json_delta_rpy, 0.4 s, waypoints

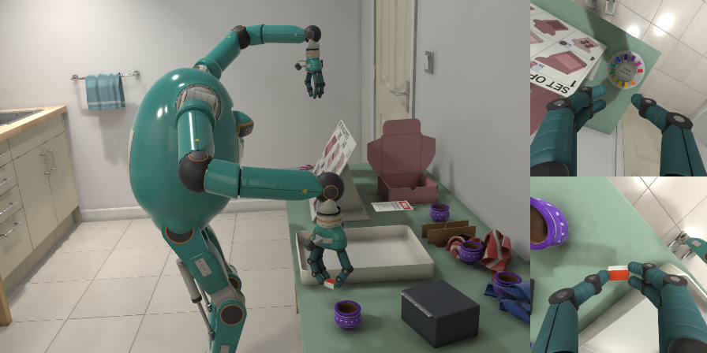R 280 -622 54, 0 0 -100, -59 80 0, 25, tips 0 -21 145, 12 21 146, -12 21 146. L 500 328 359, -1 0 -100, -24 97 0, 34, tips 0 26 145, 12 -25 147, -12 -25 147. Base. Camera -10 -1646 660, 14 94 -30, 98 -16 -7

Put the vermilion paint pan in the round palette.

{"right": {"position": {"x": 36.5, "y": 91.5, "z": 111.8}, "rotation": {"roll": 0.1, "pitch": 0.2, "yaw": -6.2}, "grip": 0.08, "thumb": {"thumb_x": 0.0, "thumb_y": 10.7, "thumb_z": -3.8}, "index": {"index_x": 0.0, "index_y": -8.8, "index_z": -2.9}, "middle": {"middle_x": 0.0, "middle_y": -8.7, "middle_z": -2.7}}, "left": {"position": {"x": -0.1, "y": 0.3, "z": 0.0}, "grip": 0.28, "thumb": {"thumb_x": 0.0, "thumb_y": 0.1, "thumb_z": 0.0}, "index": {"index_x": 0.0, "index_y": -0.8, "index_z": 0.1}, "middle": {"middle_x": 0.0, "middle_y": 0.5, "middle_z": -0.1}}, "base": {"forward": -0.1, "left": 0.1, "turn_left": 0.0}}
